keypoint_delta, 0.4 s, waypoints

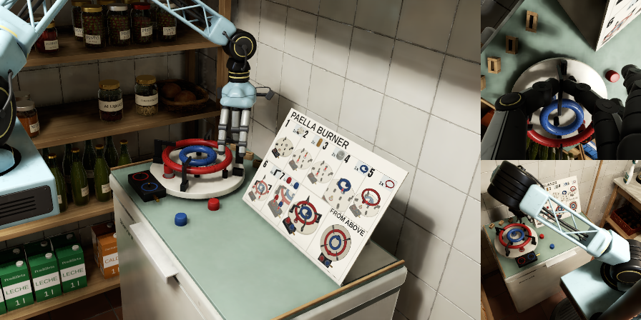R 29 613 1317, 6 99 -9, -23 -8 -97, 0, tips 0 -13 176, 30 97 176, 0 11 178, -30 95 176. Base. Camera 1623, 2 46 89, 100 -5 0

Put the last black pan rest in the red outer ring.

R500504488499501501496500493t500511495i500500500m500483492r500500500 B500500500
